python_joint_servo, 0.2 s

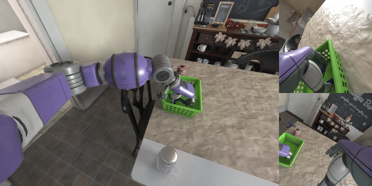R joints 148 44 -75 115 -100 98 -111, 520 -117 318, 0 0 -100, 100 0 0, 96, tips 15 -12 123, 21 106 124, 4 106 125, -13 107 122. L joints 104 41 -73 100 64 -54 -8, 601 72 37, 21 9 -97, -47 88 -2, 48, tips 17 -17 124, 24 -83 125, 6 -76 125, -10 -43 56. Torso joints 218. Camera 211 43 435, 61 38 -70, 52 -85 0
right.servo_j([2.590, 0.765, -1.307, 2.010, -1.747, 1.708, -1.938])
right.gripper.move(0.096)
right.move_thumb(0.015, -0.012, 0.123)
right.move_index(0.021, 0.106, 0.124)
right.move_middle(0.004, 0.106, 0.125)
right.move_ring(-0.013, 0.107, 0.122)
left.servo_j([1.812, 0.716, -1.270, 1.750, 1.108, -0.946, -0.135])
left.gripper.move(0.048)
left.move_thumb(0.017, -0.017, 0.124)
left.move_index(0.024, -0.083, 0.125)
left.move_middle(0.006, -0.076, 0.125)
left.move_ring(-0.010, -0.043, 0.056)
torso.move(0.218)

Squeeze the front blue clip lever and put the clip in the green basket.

left.servo_j([1.787, 0.711, -1.277, 1.735, 1.089, -0.922, -0.142])
left.gripper.move(0.033)
left.move_thumb(0.018, -0.050, 0.115)
left.move_index(0.021, -0.066, 0.123)
left.move_middle(0.006, -0.060, 0.121)
